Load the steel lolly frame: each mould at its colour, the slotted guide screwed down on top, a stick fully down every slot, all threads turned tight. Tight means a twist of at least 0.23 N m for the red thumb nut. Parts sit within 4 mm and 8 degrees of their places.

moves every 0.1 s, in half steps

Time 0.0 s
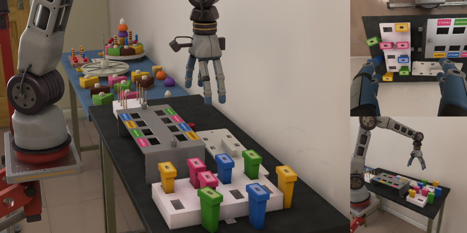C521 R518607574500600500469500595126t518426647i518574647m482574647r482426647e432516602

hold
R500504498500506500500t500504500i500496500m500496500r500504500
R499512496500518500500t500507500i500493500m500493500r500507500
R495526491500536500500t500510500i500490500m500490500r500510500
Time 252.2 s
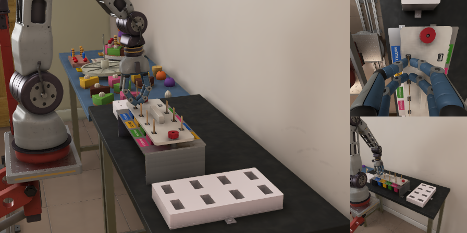C521 R466640656501600499595499531000t519493646i518509647m482507646r482493645e408511620

R500500500t500495500i500504500m500504500r500496500
Rt500491501i500508500m500507501r500493501
Rt500492501i500508500m500508501r500493501
Ri500504500
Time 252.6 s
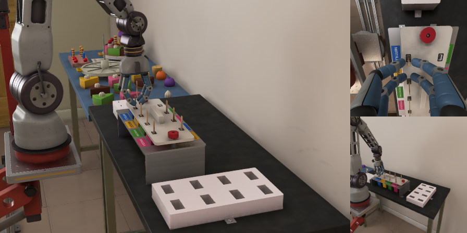C521 R466640656501600499595499531014t518485647i518515646m482512646r482487646e408511620

R500496502t500499500
R499486504r500498500
R498476512
R497474536
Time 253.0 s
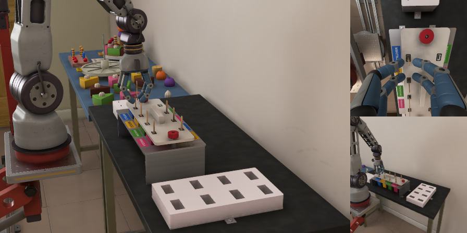C521 R466637657501600499595499531016t518484647i518516646m482515646r482484646e407511619

R498480562m500501500
R496490590
R494496606
R492500614
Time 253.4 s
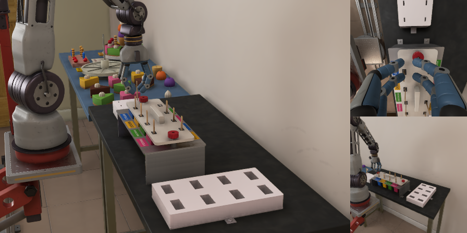C521 R465635674502600499595499531016t518484647i518516646m482516646r482484646e410511625

R494500614502500502500
R494500614
R494500614
R492500614
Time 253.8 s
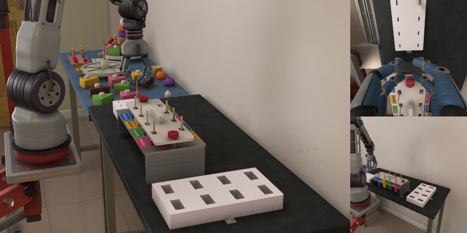C521 R464635697501600499595500531016t518484647i518516646m482516646r482484646e417515638

R492500614
R492504614
R494510614
R494518606502500500500
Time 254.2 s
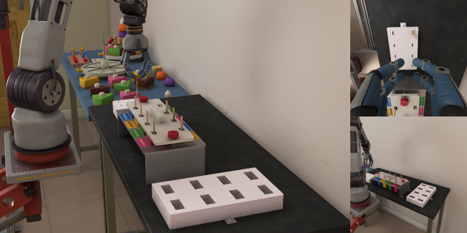C521 R462636721501600499595500531016t518484647i518516646m482516646r482484646e422521653

R493524592
R496530562
R499530534502500502500
R500518512
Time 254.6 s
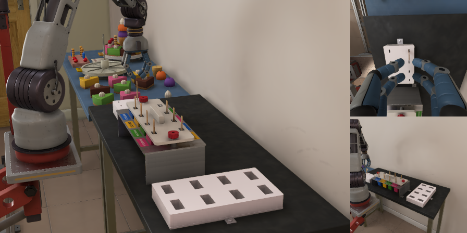C521 R461641735500600499595500531016t518484647i518516646m482516646r482484646e425527664

R502506502502500500500
hold
hold
R500508498t500501500i500499500m500499500
